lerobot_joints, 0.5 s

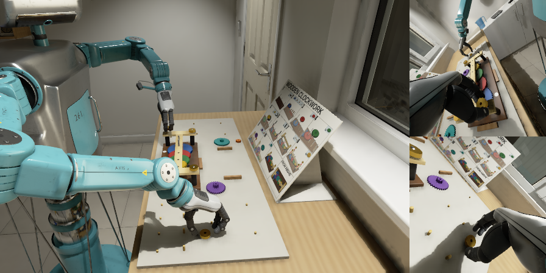R joints 101 68 -120 106 53 -35 49, 509 -342 37, 0 0 -100, 98 18 0, 39, tips 15 20 124, 24 74 126, 6 75 125. L joints 95 59 -101 126 83 -43 -2, 391 135 107, 0 0 -100, -34 94 0, 19, tips 16 -27 124, 25 -61 126, 7 -62 125. Torso joints 321. Base. Camera 480 -863 564, 5 89 -45, 100 -6 -1
{"right_j1.pos": 101.0, "right_j2.pos": 68.0, "right_j3.pos": -120.5, "right_j4.pos": 106.1, "right_j5.pos": 53.4, "right_j6.pos": -34.6, "right_j7.pos": 49.5, "right_grip.pos": 41, "right_thumb_x.pos": 15.4, "right_thumb_y.pos": 19.8, "right_thumb_z.pos": 124.1, "right_index_x.pos": 24.2, "right_index_y.pos": 73.8, "right_index_z.pos": 125.7, "right_middle_x.pos": 6.3, "right_middle_y.pos": 74.6, "right_middle_z.pos": 125.4, "left_j1.pos": 95.3, "left_j2.pos": 58.6, "left_j3.pos": -101.1, "left_j4.pos": 126.4, "left_j5.pos": 83.3, "left_j6.pos": -43.5, "left_j7.pos": -2.0, "left_grip.pos": 20, "left_thumb_x.pos": 15.5, "left_thumb_y.pos": -27.3, "left_thumb_z.pos": 124.4, "left_index_x.pos": 24.6, "left_index_y.pos": -60.8, "left_index_z.pos": 125.7, "left_middle_x.pos": 6.7, "left_middle_y.pos": -61.7, "left_middle_z.pos": 125.0, "t1.pos": 321.2, "forward.pos": 0.0, "left.pos": 0.0, "turn_left.pos": 0.0}

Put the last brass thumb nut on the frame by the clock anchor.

{"right_j1.pos": 98.9, "right_j2.pos": 67.3, "right_j3.pos": -120.2, "right_j4.pos": 105.2, "right_j5.pos": 51.2, "right_j6.pos": -33.4, "right_j7.pos": 51.2, "right_grip.pos": 41, "right_thumb_x.pos": 15.4, "right_thumb_y.pos": 19.5, "right_thumb_z.pos": 124.1, "right_index_x.pos": 24.2, "right_index_y.pos": 73.9, "right_index_z.pos": 125.7, "right_middle_x.pos": 6.3, "right_middle_y.pos": 74.7, "right_middle_z.pos": 125.4, "left_j1.pos": 94.2, "left_j2.pos": 58.5, "left_j3.pos": -101.6, "left_j4.pos": 126.2, "left_j5.pos": 81.8, "left_j6.pos": -42.6, "left_j7.pos": -1.8, "left_grip.pos": 4, "left_thumb_x.pos": 16.7, "left_thumb_y.pos": -43.9, "left_thumb_z.pos": 119.6, "left_index_x.pos": 22.7, "left_index_y.pos": -52.2, "left_index_z.pos": 122.9, "left_middle_x.pos": 6.4, "left_middle_y.pos": -54.8, "left_middle_z.pos": 122.3, "t1.pos": 321.2, "forward.pos": 0.0, "left.pos": 0.1, "turn_left.pos": 0.0}
